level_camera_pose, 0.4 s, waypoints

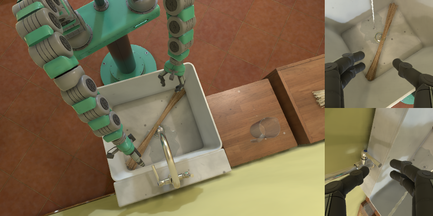R -101 914 -14, 43 72 -54, -50 69 52, 37, tips 0 -26 145, 12 28 147, -12 28 147. L 36 941 330, -14 89 -43, -95 0 31, 50, tips 0 34 145, 12 -33 147, -12 -33 147. Camera 1893, 0 97 23, 100 0 0
R475729247543572446450569552037t500500500i500500500m500500500 L509735333486589457405500531050t500500500i500500500m500500500

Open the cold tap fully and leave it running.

R470725248543575449449566555039t500498500m500501500 L509735332486589457405500531049
